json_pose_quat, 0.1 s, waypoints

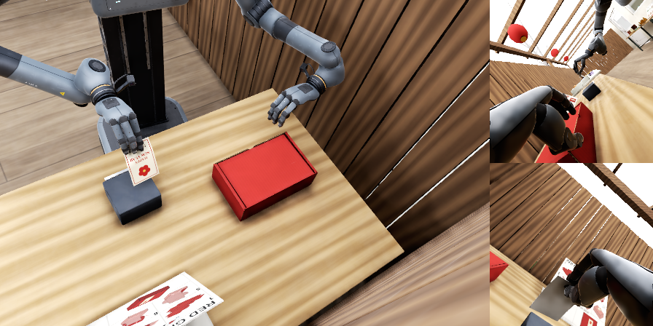R 523 -155 199, 73 10 -67, 67 10 74, 0, tips 16 40 122, 24 50 125, 6 52 124, -13 47 119. L 503 281 113, 25 -55 -80, -16 79 -60, 36, tips 17 -21 123, 26 -74 124, 6 -74 124, -15 -73 121. Base. Camera 1091 -253 1055, -42 33 -84, 41 90 14
{"right": {"position": [0.523, -0.155, 0.199], "rotation": [0.265, 0.599, 0.692, 0.304], "gripper": 0.000, "thumb": [0.016, 0.040, 0.122], "index": [0.024, 0.050, 0.125], "middle": [0.006, 0.052, 0.124], "ring": [-0.013, 0.047, 0.119]}, "left": {"position": [0.503, 0.281, 0.113], "rotation": [0.096, -0.117, 0.940, -0.305], "gripper": 0.036, "thumb": [0.017, -0.021, 0.123], "index": [0.026, -0.074, 0.124], "middle": [0.006, -0.074, 0.124], "ring": [-0.015, -0.073, 0.121]}, "base": [0.000, 0.000, 0.000]}

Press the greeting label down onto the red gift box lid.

{"right": {"position": [0.542, -0.104, 0.198], "rotation": [0.265, 0.594, 0.697, 0.302], "thumb": [0.020, 0.062, 0.113], "index": [0.022, 0.033, 0.116], "middle": [0.006, 0.044, 0.119], "ring": [-0.013, 0.048, 0.119]}, "left": {"position": [0.504, 0.282, 0.112], "rotation": [0.095, -0.117, 0.940, -0.306], "gripper": 0.031, "thumb": [0.017, -0.027, 0.122], "index": [0.026, -0.070, 0.124], "middle": [0.006, -0.072, 0.124], "ring": [-0.015, -0.072, 0.121]}}
